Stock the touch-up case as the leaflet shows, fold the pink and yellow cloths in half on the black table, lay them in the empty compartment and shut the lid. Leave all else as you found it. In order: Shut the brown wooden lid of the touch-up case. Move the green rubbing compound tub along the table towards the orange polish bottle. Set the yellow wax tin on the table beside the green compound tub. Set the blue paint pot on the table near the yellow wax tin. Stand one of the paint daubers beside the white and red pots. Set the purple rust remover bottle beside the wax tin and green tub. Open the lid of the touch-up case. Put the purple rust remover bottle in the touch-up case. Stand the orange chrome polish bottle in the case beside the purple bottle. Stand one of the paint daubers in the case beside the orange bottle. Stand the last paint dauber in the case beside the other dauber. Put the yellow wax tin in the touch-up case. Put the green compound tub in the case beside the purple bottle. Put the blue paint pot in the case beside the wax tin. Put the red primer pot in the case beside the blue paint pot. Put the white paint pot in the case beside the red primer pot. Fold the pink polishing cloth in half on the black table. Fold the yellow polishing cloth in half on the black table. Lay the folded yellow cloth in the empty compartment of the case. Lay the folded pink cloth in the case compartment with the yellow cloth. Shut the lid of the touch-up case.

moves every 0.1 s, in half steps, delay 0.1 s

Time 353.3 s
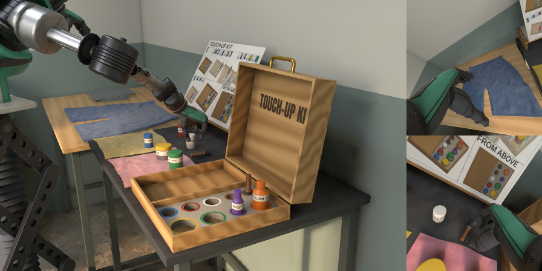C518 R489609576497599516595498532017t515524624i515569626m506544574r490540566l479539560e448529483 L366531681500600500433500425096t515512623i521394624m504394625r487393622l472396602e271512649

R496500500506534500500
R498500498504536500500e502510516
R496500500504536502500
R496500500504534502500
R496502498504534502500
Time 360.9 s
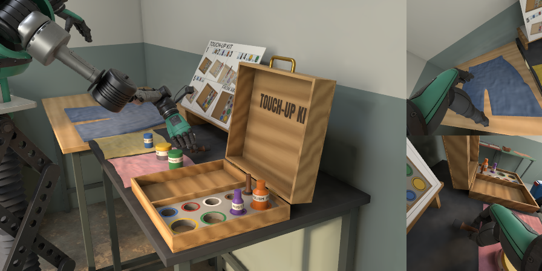C518 R488618575538592511528500404001t515536624i516560625m506544566r490541559l478541553e439553518 L366531681500600500433500425096t515512623i521394624m504394625r487393622l472396602e271512649

R498462494500490500500
R500466492500490500500
R498472488498486500500
R498474484496482502500
R501478480494478504500
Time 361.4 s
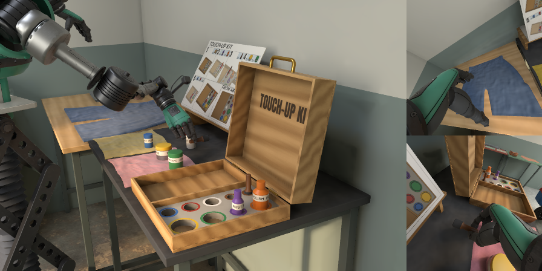C518 R488609573536592514537500407001t515536624i516560625m506544566r490541559l478541553e441551511 L366531681500600500433500425096t515512623i521394624m504394625r487393622l472396602e271512649

R503478476494474506500
R501482472494472506500
R501484468494472506500e516468446
R503488466494474506500
R503490466494474506500
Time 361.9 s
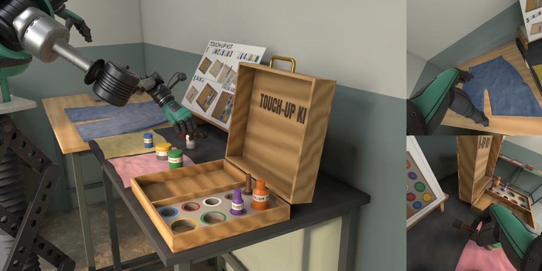C518 R488605566528595517558497419001t515536624i516560625m506544566r490541559l478541553e445545499 L366531681500600500433500425096t515512623i521394624m504394625r487393622l472396602e271512649

R503492466494474506500
R503492468494472506500
R503492468494472508500
R503492468494472508500
R503492468494474506500
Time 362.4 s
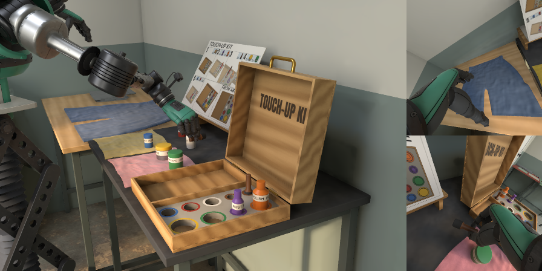C518 R488603558518597517576497435001t515536624i516560625m506544566r490541559l478541553e446536486 L366531681500600500433500425096t515512623i521394624m504394625r487393622l472396602e271512649

R503492470494474506500
R503492472494472506500
R503492470494472506500
R505494470494474506500
R505494470494474506500
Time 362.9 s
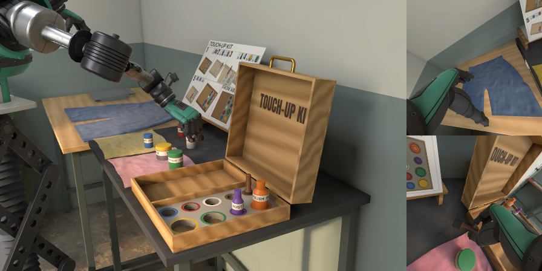C518 R489601550509598515590498456001t515536624i516560625m506544566r490541559l478541553e446526476 L366531681500600500433500425096t515512623i521394624m504394625r487393622l472396602e271512649

R505496470490474504500
R505496472486476502500
R505496474482478499500
R505496474480480499500
R507496472480480499500
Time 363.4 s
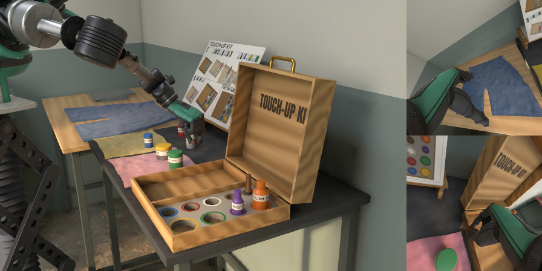C518 R490600542505600505597497476001t515536624i516560625m506544566r490541559l478541553e445517470 L366531681500600500433500425096t515512623i521394624m504394625r487393622l472396602e271512649

R507498472480480499500
R507498474480480499500
R505498474480480497500
R505500474480480497500
R507500474480480499500
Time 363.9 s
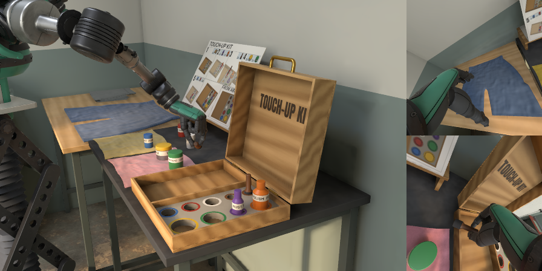C518 R491600535507599488600493495001t515536624i516560625m506544566r490541559l478541553e444514468 L366531681500600500433500425096t515512623i521394624m504394625r487393622l472396602e271512649

R507500474480480499500
R507498474480480499500
R505500474480480497500
R505500476480480497500
R505500474480480499500
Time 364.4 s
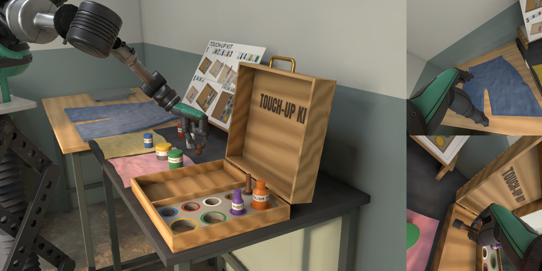C518 R493600528511595472599493515001t515536624i516560625m506544566r490541559l478541553e443510466 L366531681500600500433500425096t515512623i521394624m504394625r487393622l472396602e271512649

R507500474480480499500
R507500474480480499500
R507500474480478499500
R507500474480480499500
R507502474482480497500
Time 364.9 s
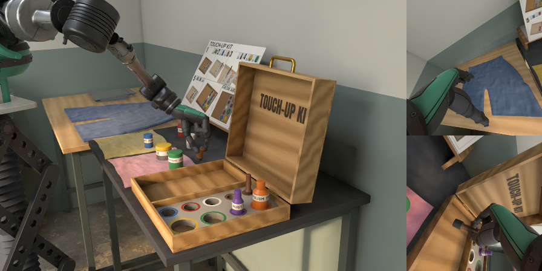C518 R495600520518589458594497534001t515536624i516560625m506544566r490541559l478541553e443507465 L366531681500600500433500425096t515512623i521394624m504394625r487393622l472396602e271512649

R509502474480482495500
R509502474480482491500
R507502476480484487500
R507502476480486485500
R509502476480486485500
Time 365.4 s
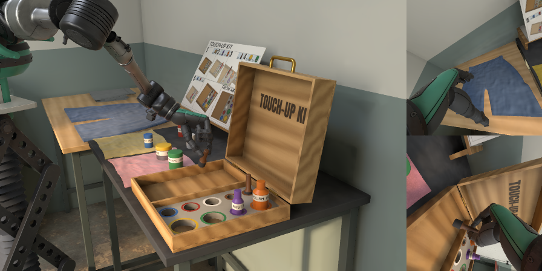C518 R498600513532579447587498549001t515536624i516560625m506544566r490541559l478541553e442505464 L366531681500600500433500425096t515512623i521394624m504394625r487393622l472396602e271512649

R511504474480486485500
R511504472478486485500
R511506472478486485500
R513504470480486485500
R513506466480486485500
